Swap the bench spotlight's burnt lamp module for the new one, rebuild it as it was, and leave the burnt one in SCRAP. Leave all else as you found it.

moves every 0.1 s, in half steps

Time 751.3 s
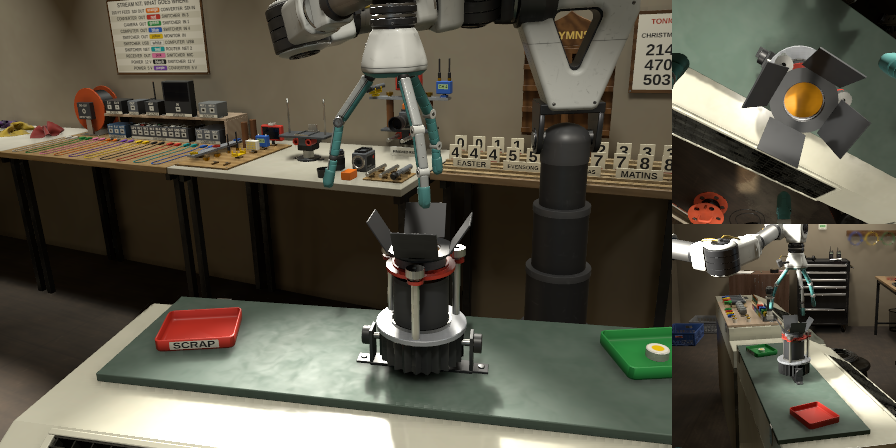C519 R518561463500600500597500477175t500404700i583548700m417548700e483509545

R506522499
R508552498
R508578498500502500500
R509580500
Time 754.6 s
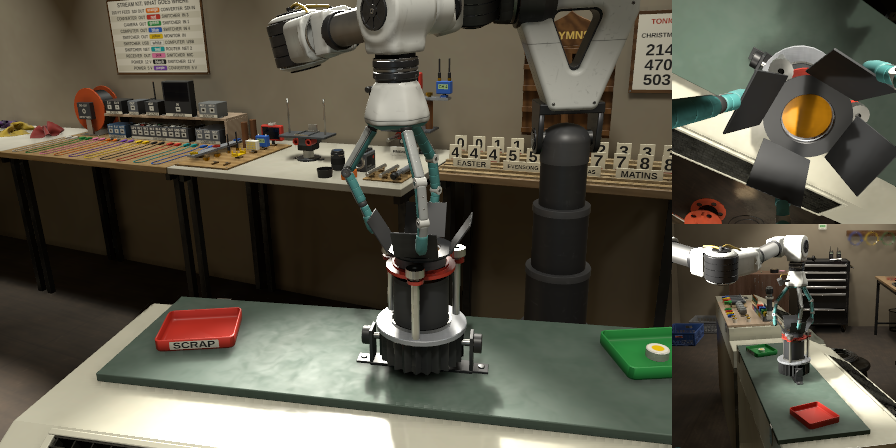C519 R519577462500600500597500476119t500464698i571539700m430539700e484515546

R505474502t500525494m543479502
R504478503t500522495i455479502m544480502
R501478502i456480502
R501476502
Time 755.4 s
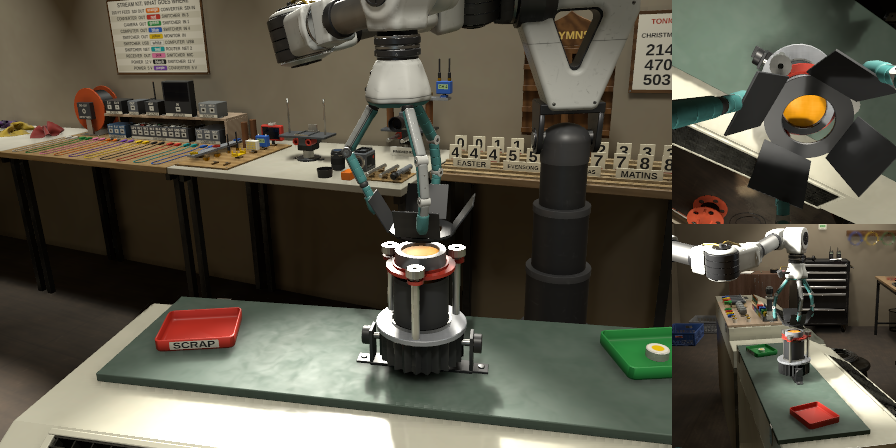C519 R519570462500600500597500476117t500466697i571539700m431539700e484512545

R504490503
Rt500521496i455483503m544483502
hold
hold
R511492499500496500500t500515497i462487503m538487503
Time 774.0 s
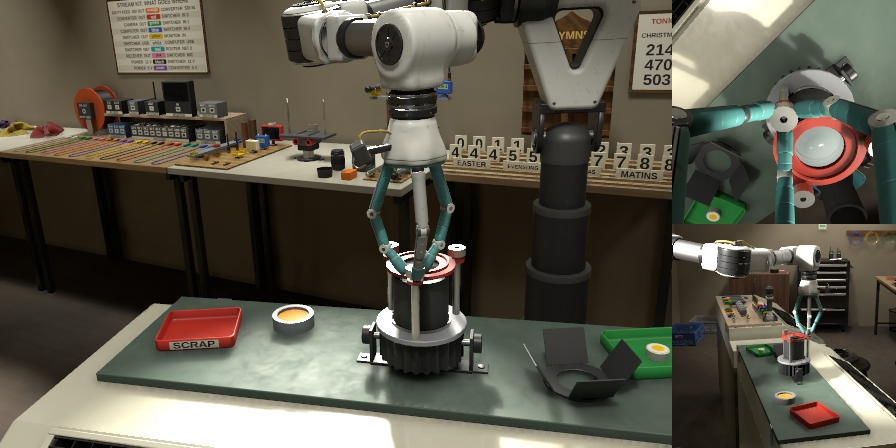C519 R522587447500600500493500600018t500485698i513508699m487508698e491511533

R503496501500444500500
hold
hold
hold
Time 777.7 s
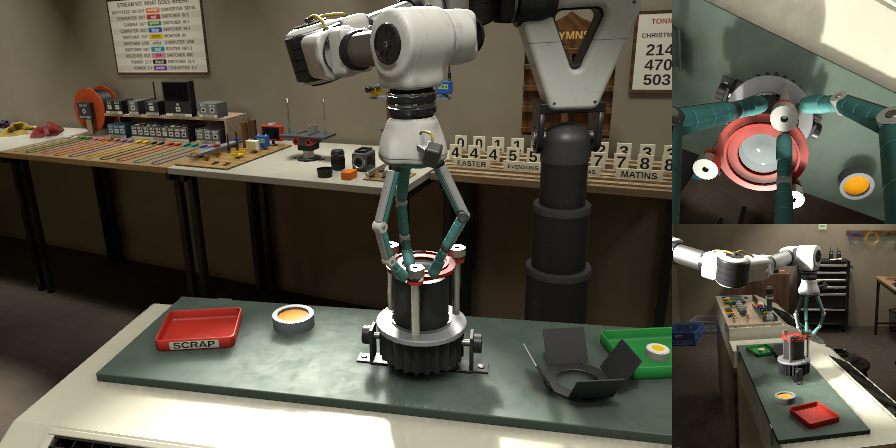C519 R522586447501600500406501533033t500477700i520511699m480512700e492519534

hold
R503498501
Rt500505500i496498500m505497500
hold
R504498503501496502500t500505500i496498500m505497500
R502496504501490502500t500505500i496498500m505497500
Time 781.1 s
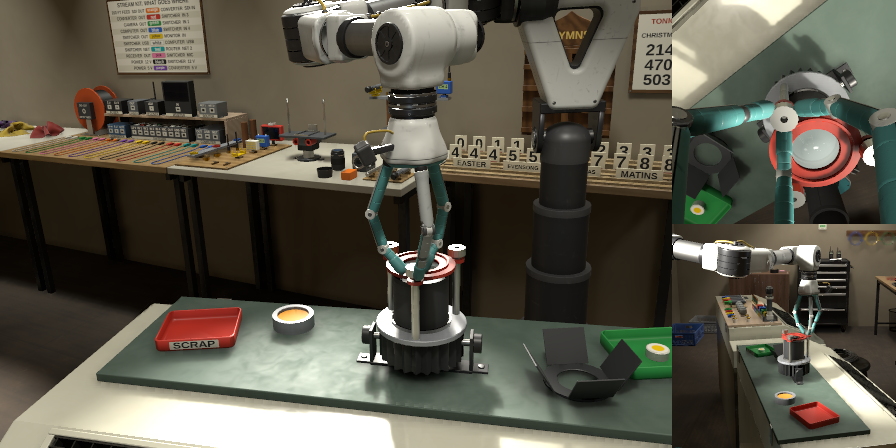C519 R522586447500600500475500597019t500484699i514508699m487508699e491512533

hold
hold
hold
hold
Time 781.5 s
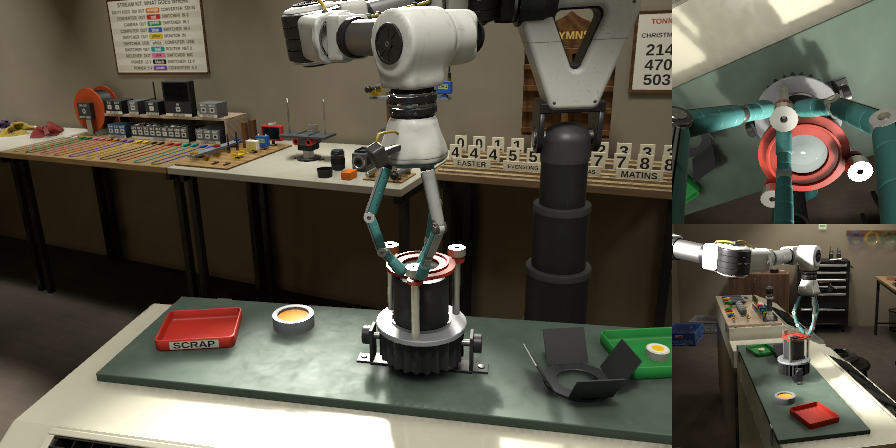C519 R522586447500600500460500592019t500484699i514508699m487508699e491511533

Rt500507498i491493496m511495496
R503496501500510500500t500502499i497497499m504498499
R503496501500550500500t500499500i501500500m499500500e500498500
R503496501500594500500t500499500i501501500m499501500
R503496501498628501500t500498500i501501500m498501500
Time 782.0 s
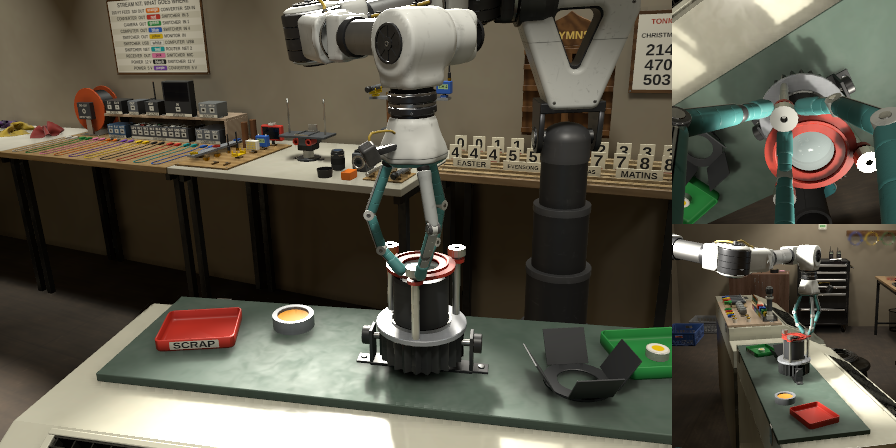C519 R522586446500600500481500598023t500483699i516509699m485510700e491511533

R504498503500642500500t500498500i502502500m498500500e499506503
R502498504500646500500t500496500i503502500m497501500
R502496504500648500500i503502500m496502500
R502496504501648502500t500497500e502506499
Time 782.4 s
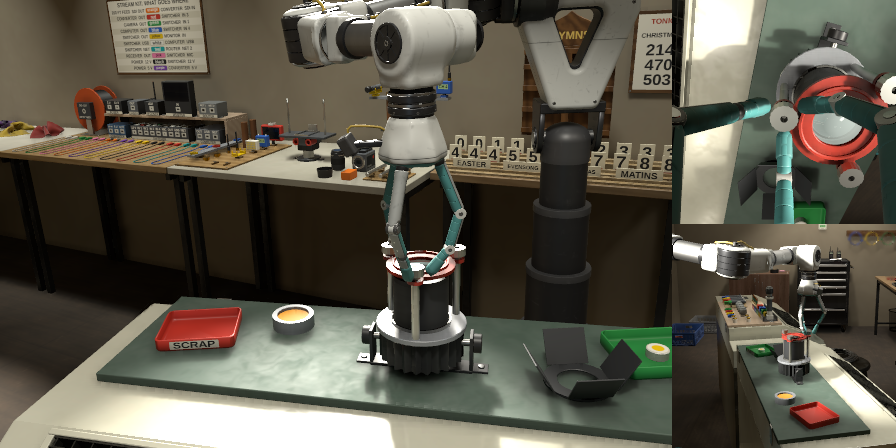C519 R522586447500600500558500582030t500479699i519511699m482511700e491512534

R504498503501648502500
R503498501500648500500
R503498501500648500500e502506499
R501498502500648500500
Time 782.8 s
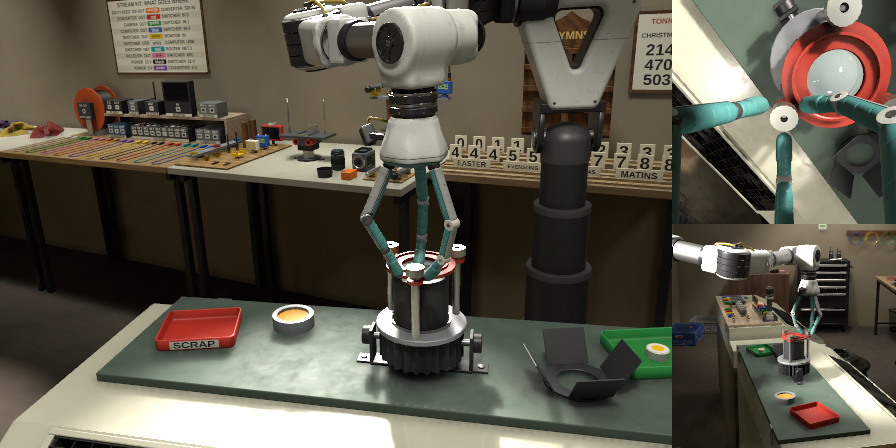C519 R522586446500600500599500511033t500477699i519511699m480512700e491514534

R502496504500648500500
R504496503500648500500
R504496503500648500500e502506499
R503498501500648500500
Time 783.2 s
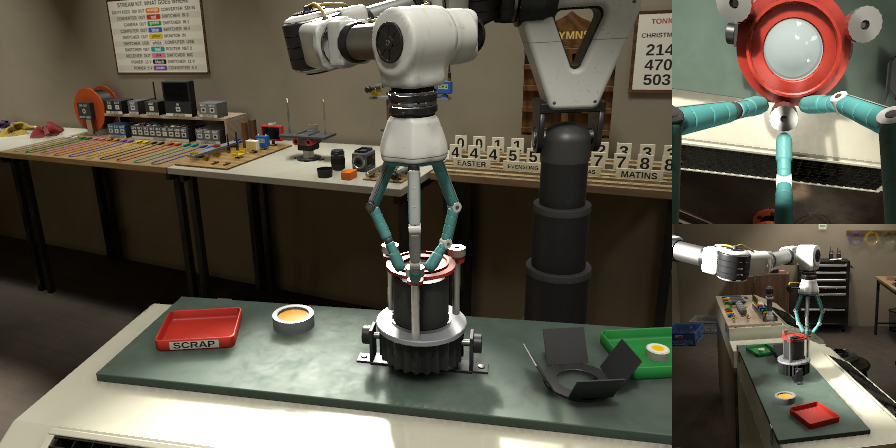C519 R522586447500600500575500434033t500477699i519511699m480512700e491515533

R503498501500648500500
R504498503500648500500
R504496503500648500500e502508499
R502496504500648500500
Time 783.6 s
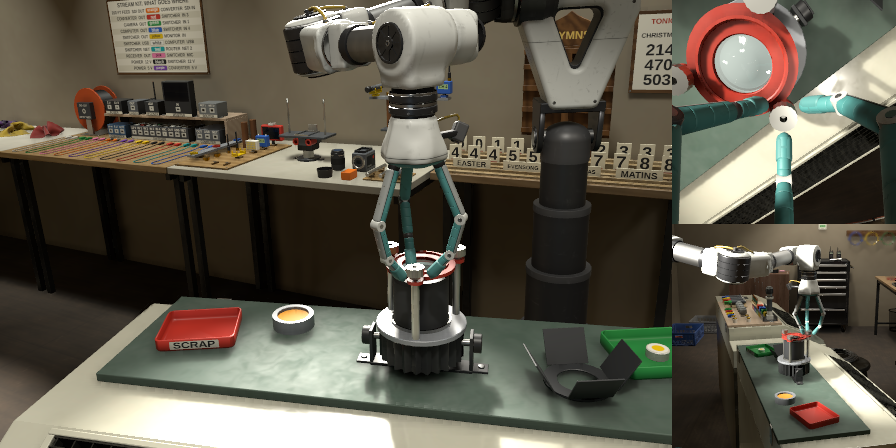C519 R522586446500600500501500400033t500477699i519511699m480512700e492516533

R502498504500648500500
R502498504500648500500
R504498503500648500500e502508499
R503496501500648500500
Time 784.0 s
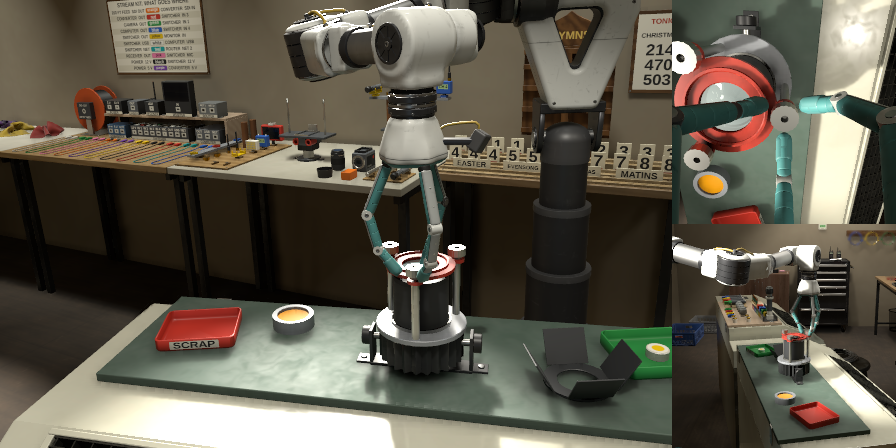C519 R522586447500600500426500433033t500477699i519511699m480511700e492518534

R503496501500648500500
R503496501500648500500
R502498504500640500500e501508502
R502498504501600502500
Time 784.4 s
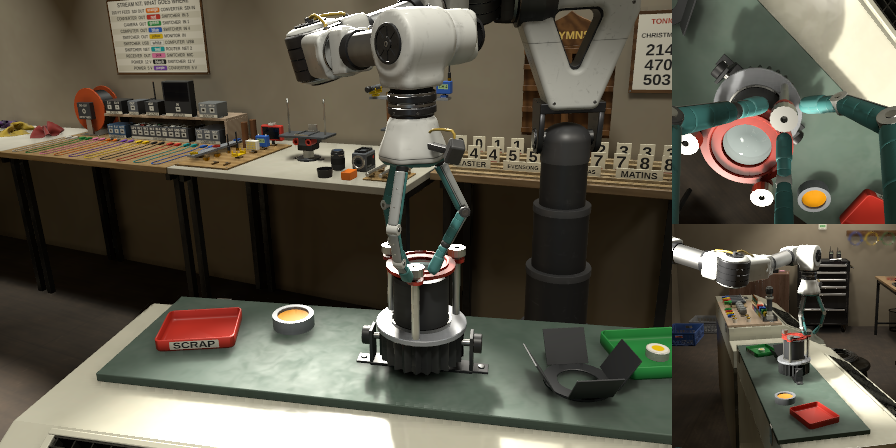C519 R522586447501600500400501509033t500477699i519511699m480511700e492519534

R504496503498556501500
hold
hold
R501496502500500500500
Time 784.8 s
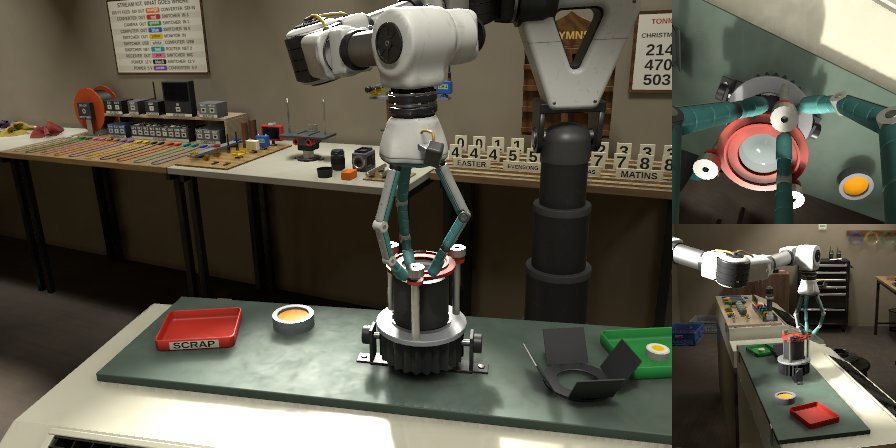C519 R522586447500600500406500533033t500477699i519511699m480512700e492519534

hold
hold
hold
R504498503t500504500i496498500m505497499
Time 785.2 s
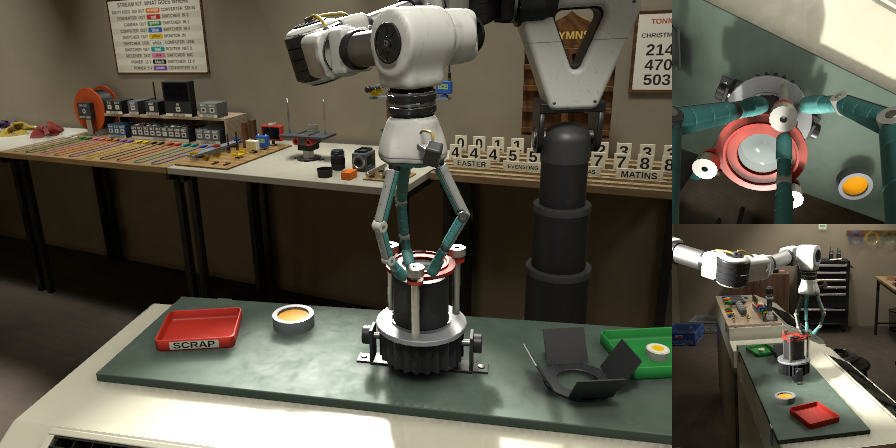C519 R522586446500600500405500533032t500477699i519511699m480511700e492519534

R504498503500498500500t500509500
R504498503500494500500t500504501i496498500m505497500
R504498503500482500500t500504500i496498500m504498500
R502496504500444500500t500501500i500499500m500500501
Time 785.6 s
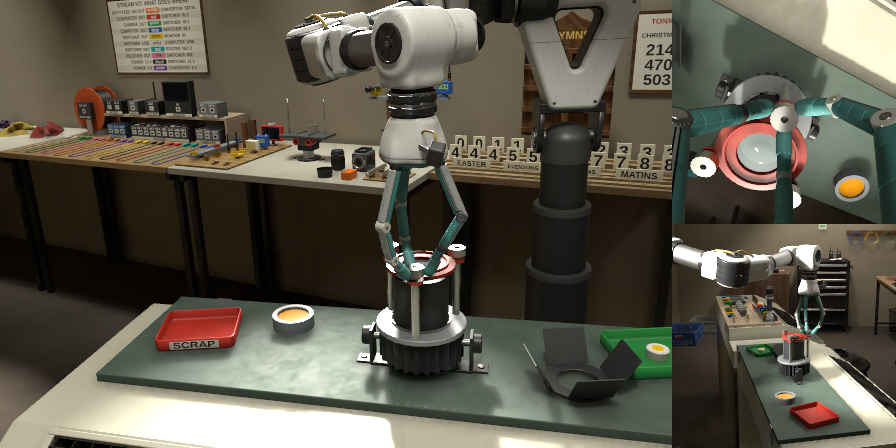C519 R522586446500600500404500527022t500483700i515509700m485509700e492519534

R501496502500404500500t500506498i494496498m506497498
R501496502500372500500t500511496i488492495m513493495
R501496502498360501500t500515495i483490494m517490493e497488499
R501496502498354501500t500509497i490493496m512495495
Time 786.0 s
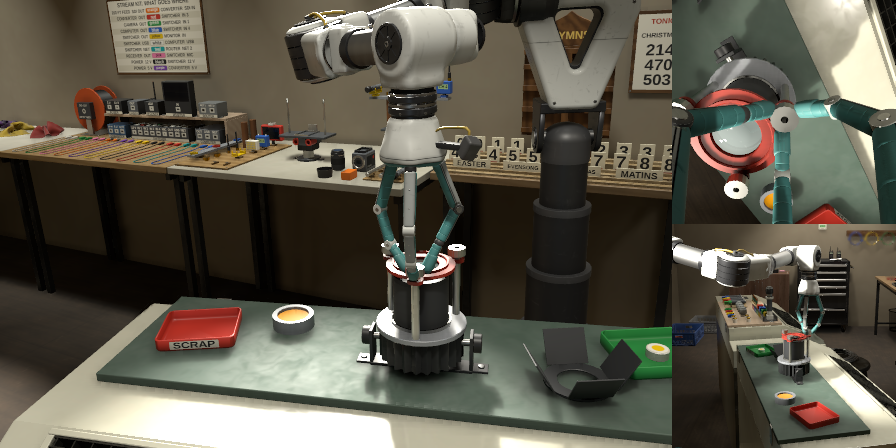C519 R522586447500600500409500460018t500485699i513509699m485506699e492518534

R501496502498354501500t500509497i490492496m513496495
R503496501500352500500t500511497i489491496m515496495
R503496501500352500500t500513496i487490494m517495494
R503496501500352500500t500509497i491493496m512497496e497486499
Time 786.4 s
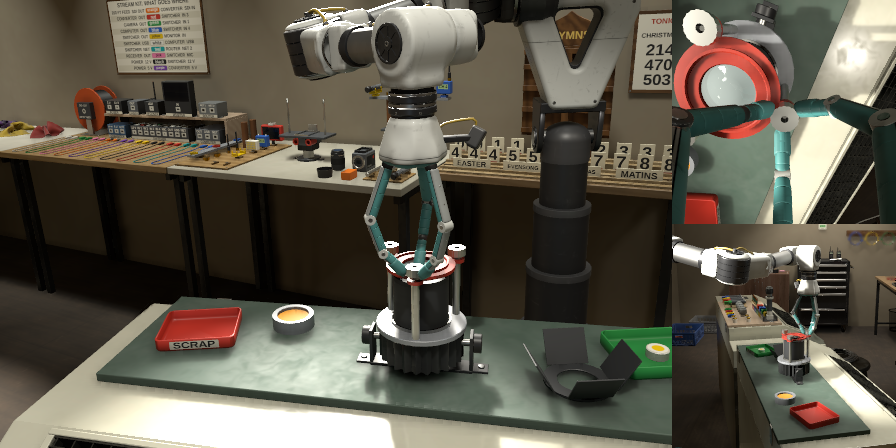C519 R522586447500600500469500405018t500485699i514508699m486507699e492517534

R503496501500354500500t500510497i489492496m514496496
R503496501500354500500t500512496i488491495m515495495
R503496501500354500500t500513496i486489494m517494494
R503496501500352500500t500509497i491492496m512497496
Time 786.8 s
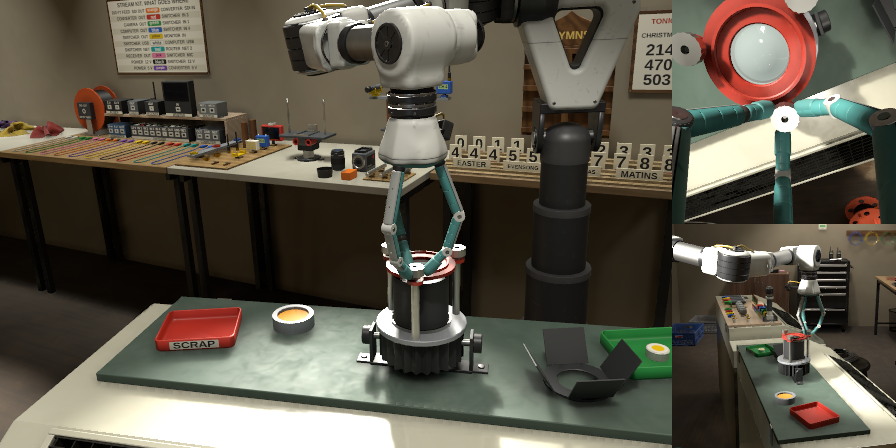C519 R522586447500600500549500413018t500485699i514508699m486507699e491515533

R504496503498352501500t500510497i489491496m514496496e496490502
R504496503498352501500t500509497i491492496m512497496
R504496503500352500500
R504496503500354500500
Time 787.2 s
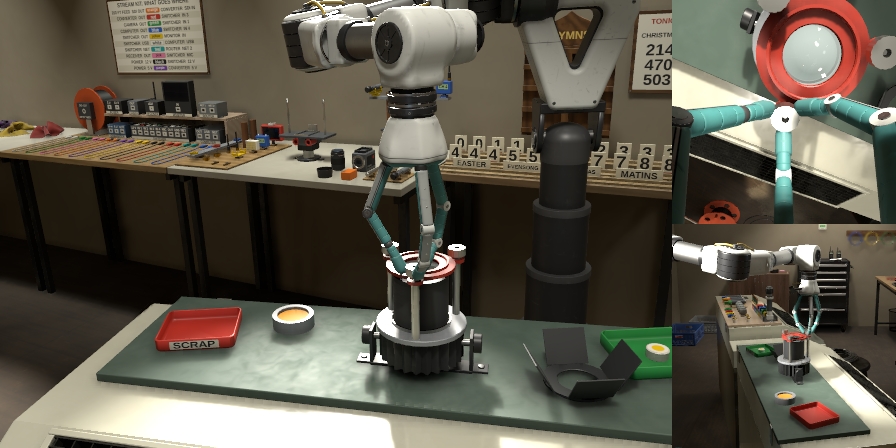C519 R522586446500600500597500478019t500485699i515508699m486507699e491514534

R504496503500354500500
R505496504500354500500e499490498
R505496504500352500500
R505496504500352500500i489492496m512496496
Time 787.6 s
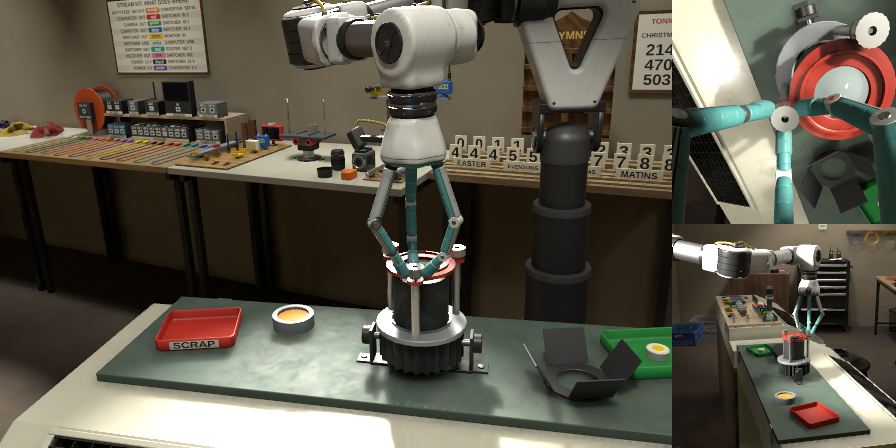C519 R522586446500600500582500557019t500485699i515508699m487508699e491512533

R502496504500352500500t500511497i487491495m514495495
R502496504500352500500t500512496i485491494m516494494
R502496504498352501500t500513496i485490494m517494494e499492498
R502496504498354501500
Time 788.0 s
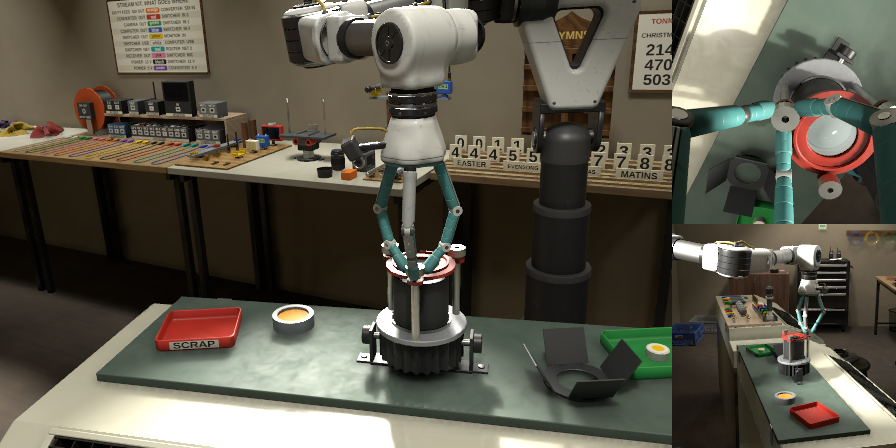C519 R522586446500600500513500599018t500485699i514508699m487507699e491512533

R502496504498362501500
R502496504500400500500m517493493
R502496504500444500500t500508498i490492496m512496496
Ri489492496
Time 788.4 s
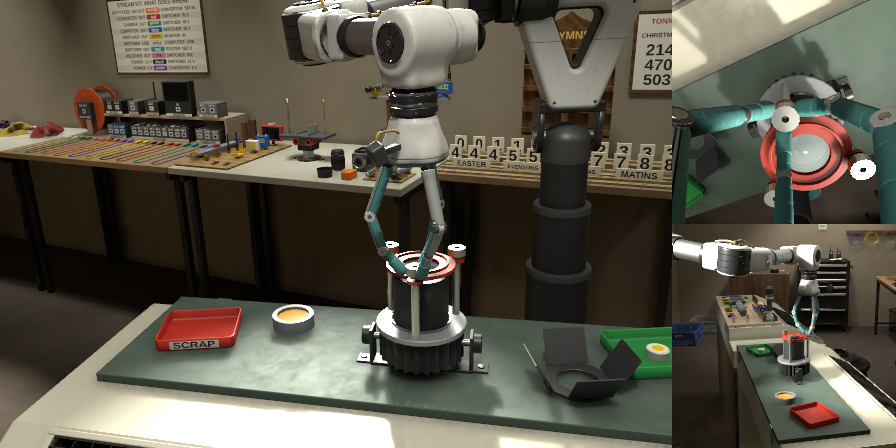C519 R522586446500600500462500592019t500485699i514508699m487507699e491511533

R500496504500494500500i490492496
Rm512497496
hold
R501496502t500510497i488492496m514496495
Rt500505499i494496498m507498498
R501496502500504500500t500499500i500500501m500499500
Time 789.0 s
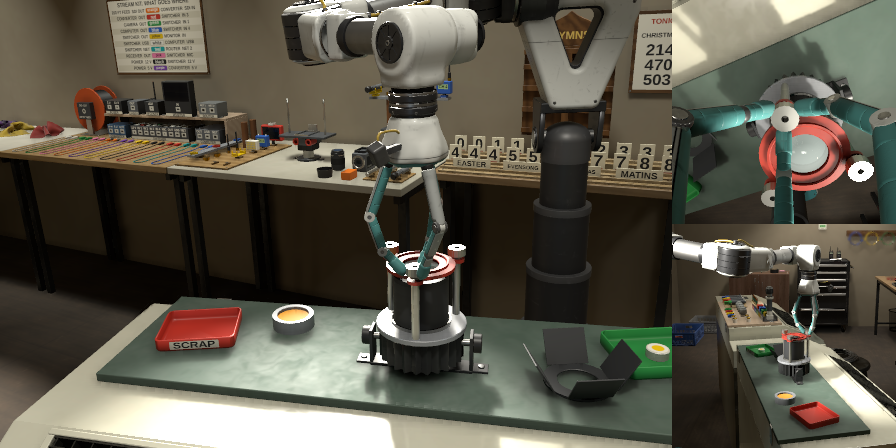C519 R522586446500600500459500591019t500484699i515508699m486508699e491511533

R501496502500528500500i501500500m499500500
R502498504500572500500t500498500i502501500m499501500
R502498504500612500500t500498500m499501500e501502497
R504498503500636500500t500498500i503502500m498501500
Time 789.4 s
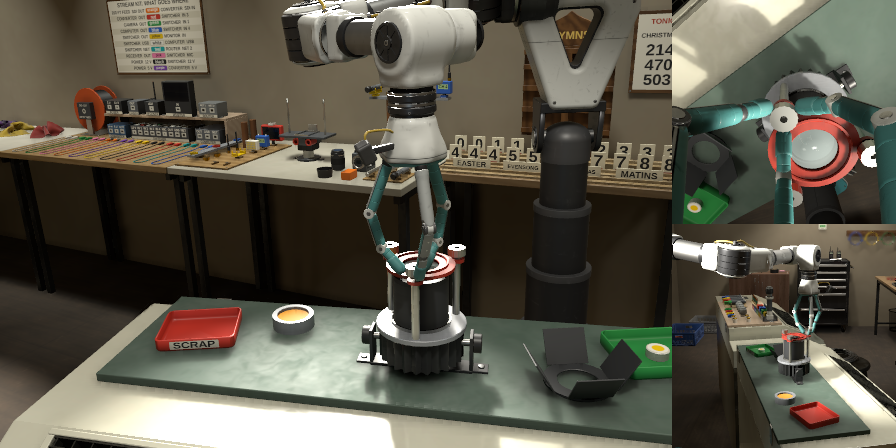C519 R522586447500600500489500599024t500482699i517509699m484509699e491512534

R503496501500646500500t500496500i503502500m496502500
R504496503500648500500m497502500
R504496503500648500500m498502500e502508499
R504496503501648502500t500499500m499501500
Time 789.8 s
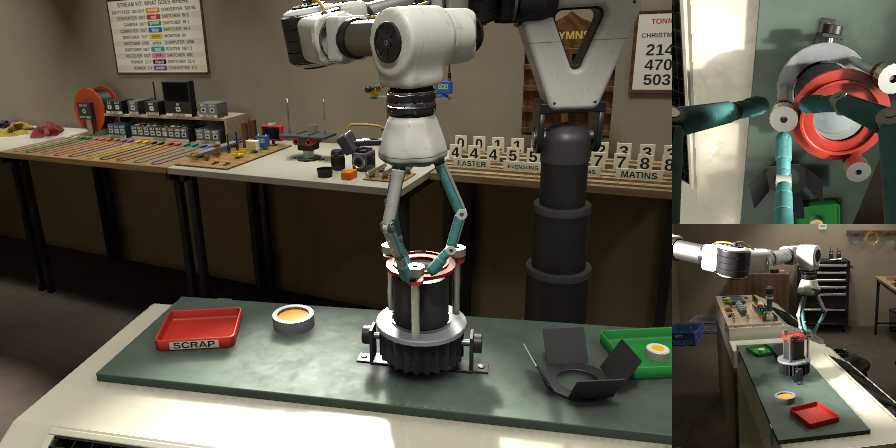C519 R522586447501600500566500575032t500478699i519511699m481511700e491512534

R503498501501648502500
R503498501500648500500e502506499
R501498502500648500500
R502496504500648500500
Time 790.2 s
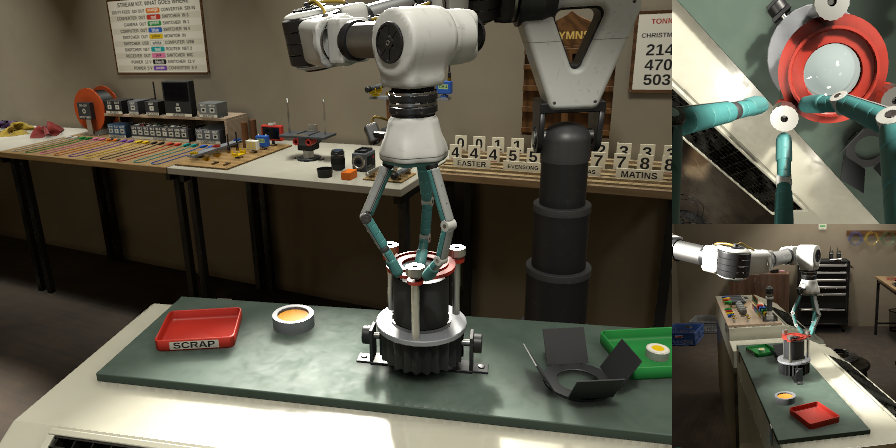C519 R522586446500600500600500501032t500477699i519511699m480511700e491513533

R502496504500648500500
R504498503500648500500e502508499
R503498501500648500500
R504498503500648500500
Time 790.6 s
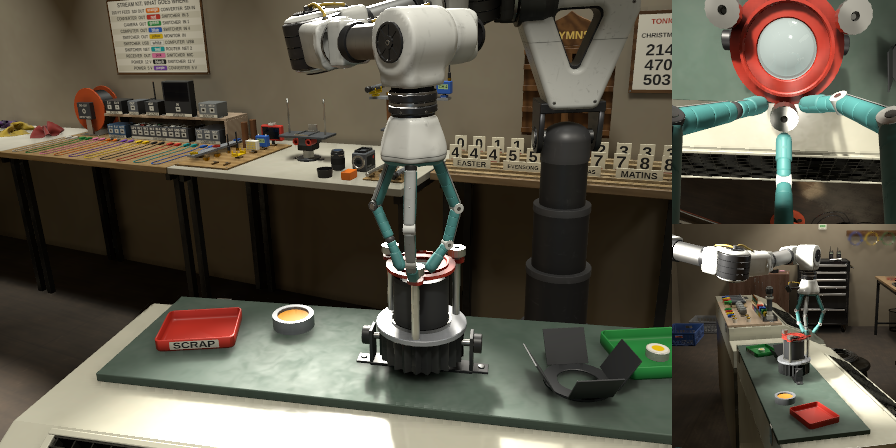C519 R522586447500600500568500426032t500477699i519511699m480511700e491515533

R504496503500648500500e502506499
R504496503500648500500
R503496501500648500500
R501498502500648500500
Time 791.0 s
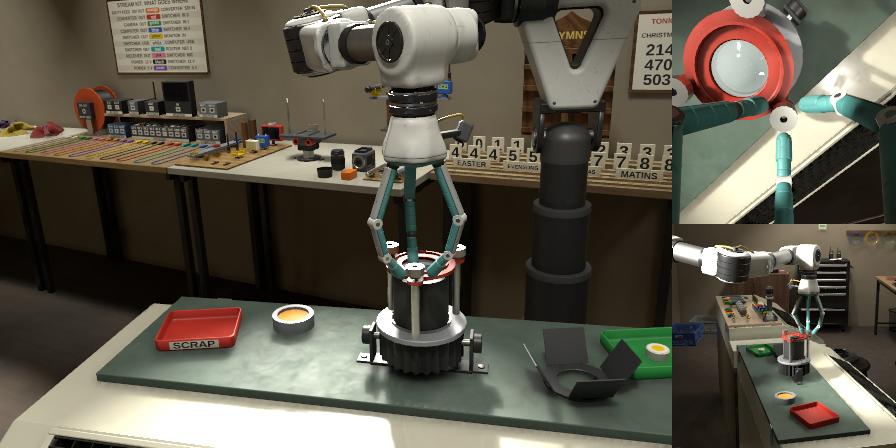C519 R522586446500600500491500400032t500477699i519511699m480511700e492516533

R502498504500648500500e502508499
R504498503500648500500
R504496503500648500500
R504496503500648500500
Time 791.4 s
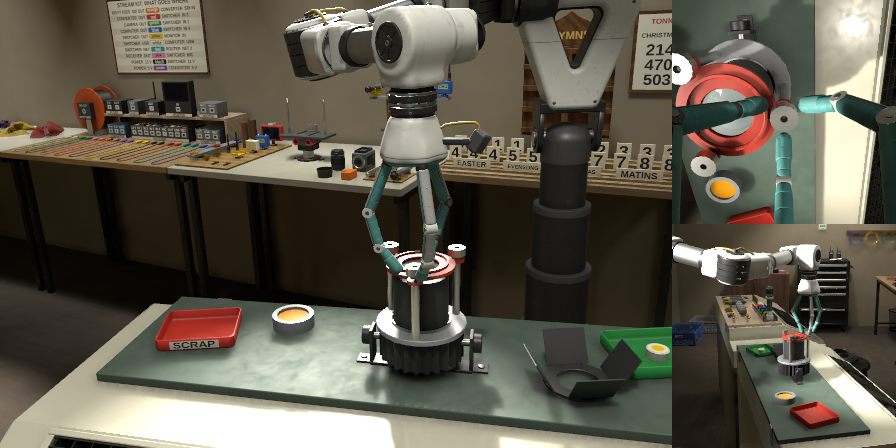C519 R522586447500600500420500440032t500477699i519511699m480511700e492518533

R503496501500648500500e501508502
R501498502500648500500
R501498502500622500500
R502498504500578500500
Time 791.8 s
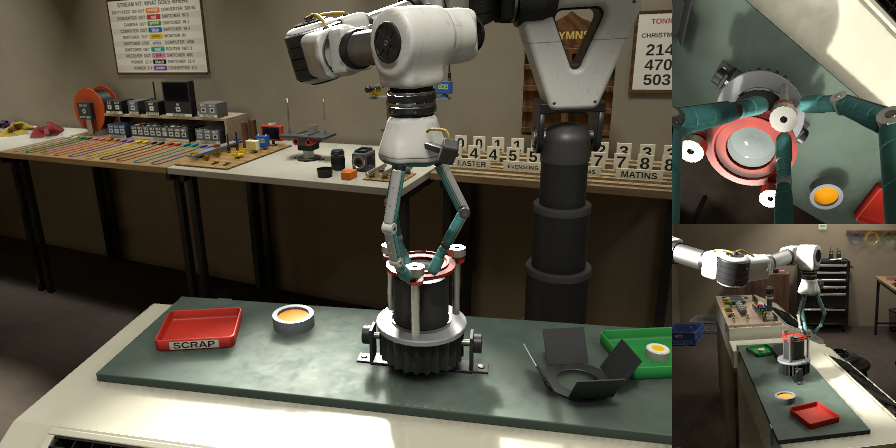C519 R522586446501600500402501518032t500477699i519511699m480511700e492519534

R504496503
hold
hold
hold
Rt500503500i498499500m503499500
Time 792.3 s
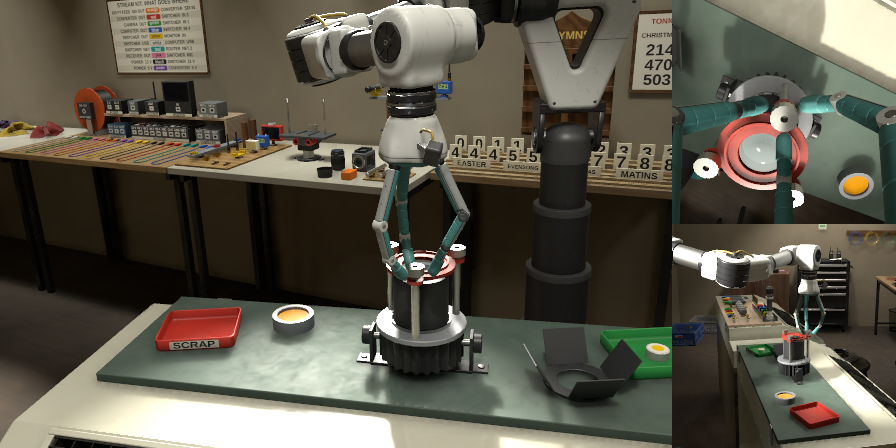C519 R522586447501600500406501533032t500477699i519511699m480511700e492520534

R503498501501498502500t500505500i496498500m505498500
R503498501501494502500t500505500i496498500m504497500
R504498503500482500500t500505500i496498500m504497500
R502496504500444500500t500504500i496498500m504497500
